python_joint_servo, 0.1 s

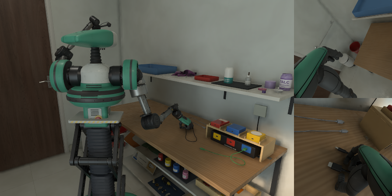R joints -9 16 32 95 -13 -72 81, 315 -598 -4, 23 -4 -97, -19 -98 0, 14, tips 17 26 106, 17 67 108, 7 43 74, -10 40 66, -21 39 60. L joints 114 20 -54 79 68 -115 49, 484 77 625, 0 0 -100, -100 0 0, 96, tips 15 12 123, 21 -106 124, 4 -106 125, -13 -107 122, -28 -104 102. Torso joints 326. Base. Camera -1097 -320 636, 97 2 -26, 2 -100 -1
right.servo_j([-0.153, 0.280, 0.557, 1.657, -0.230, -1.250, 1.421])
right.gripper.move(0.014)
right.move_thumb(0.017, 0.026, 0.106)
right.move_index(0.017, 0.067, 0.108)
right.move_middle(0.007, 0.043, 0.074)
right.move_ring(-0.010, 0.040, 0.066)
right.move_little(-0.021, 0.039, 0.060)
left.servo_j([1.986, 0.355, -0.947, 1.375, 1.178, -2.011, 0.847])
left.gripper.move(0.096)
left.move_thumb(0.015, 0.012, 0.123)
left.move_index(0.021, -0.106, 0.124)
left.move_middle(0.004, -0.106, 0.125)
left.move_ring(-0.013, -0.107, 0.122)
left.move_little(-0.028, -0.104, 0.102)
torso.move(0.326)
base.move(0.000, 0.000, 0.000)

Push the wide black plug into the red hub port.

right.servo_j([-0.150, 0.276, 0.555, 1.654, -0.237, -1.253, 1.429])
right.move_thumb(0.017, 0.026, 0.107)
left.servo_j([1.986, 0.354, -0.947, 1.373, 1.178, -2.011, 0.847])
